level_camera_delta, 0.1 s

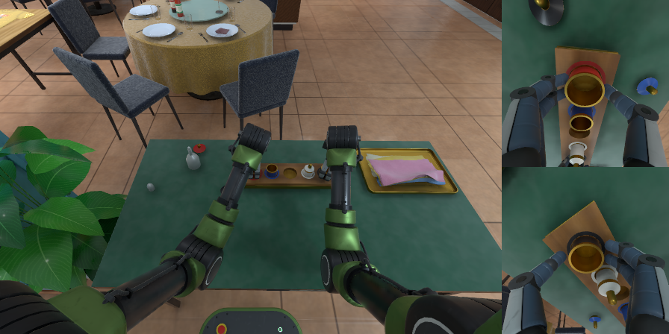R 286 669 508, 0 100 0, -48 0 -88, 57, tips 0 -37 145, 12 36 146, -12 36 147. L 10 665 511, 0 100 0, 0 0 100, 46, tips 0 32 145, 12 -32 147, -12 -31 147. Base. Head 0 52. Camera 727, 0 79 61, 100 0 0

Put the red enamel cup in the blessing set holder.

R500500500500500500501t500500500i500500500m500501500 L500504500500500500486t500489498i500510498m500509498 B500500500
